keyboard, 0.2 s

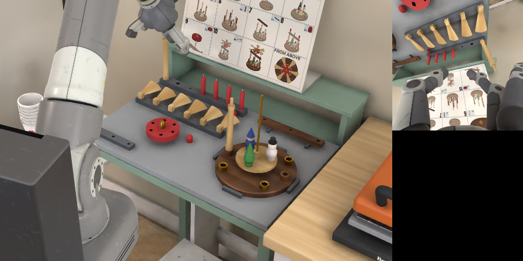R -40 863 1586, 37 87 34, -56 -8 82, 42, tips 0 -34 176, 30 123 159, 0 32 178, -30 125 157. Camera 1095, 1 59 81, 100 -2 0

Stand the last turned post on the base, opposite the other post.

> a15 w43 q5
